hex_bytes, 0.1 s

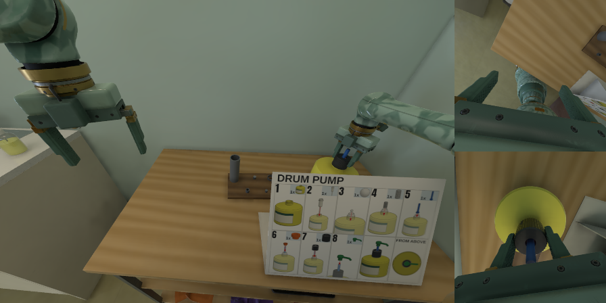R 452 386 450, 1 100 -1, 42 -1 -91, 51. L -234 184 235, 0 100 0, 96 0 29, 110. Base. Camera 547, 0 61 79, 100 0 0

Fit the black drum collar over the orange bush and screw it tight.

8068028037FF806A87950800800800800800800000800800800
